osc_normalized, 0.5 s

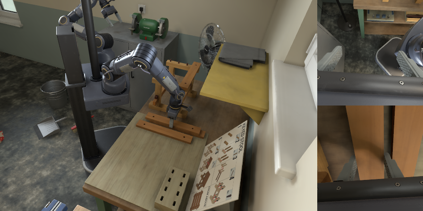R 349 -438 40, 0 0 -100, -66 -75 0, 52. L 190 382 376, 43 -44 -79, -71 -70 0, 110. Base. Camera -101 -1291 928, 30 72 -62, 94 -34 5

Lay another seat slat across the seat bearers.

[-0.008, 0.005, 0.204, 0.000, 0.000, 0.000, 0.24, 0.002, -0.002, 0.000, 0.000, 0.000, 0.000, -1.00, 0.000, 0.000, 0.000]
